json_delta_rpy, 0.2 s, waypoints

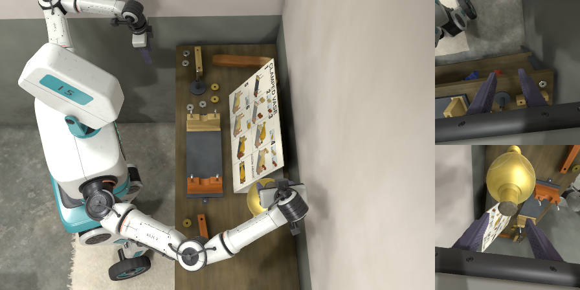R 550 -330 365, 11 52 -85, -98 20 0, 75. L 342 388 178, 9 -3 -100, 31 95 0, 46. Base. Camera 199 -742 1769, 15 39 -91, 94 -34 2

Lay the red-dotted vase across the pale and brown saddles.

{"right": {"position": {"x": 0.3, "y": -0.4, "z": 0.0}, "rotation": {"roll": -0.3, "pitch": 0.2, "yaw": -0.2}}, "left": {"position": {"x": 0.1, "y": 0.1, "z": -0.1}}, "base": {"forward": -0.1, "left": 0.0, "turn_left": 0.0}}
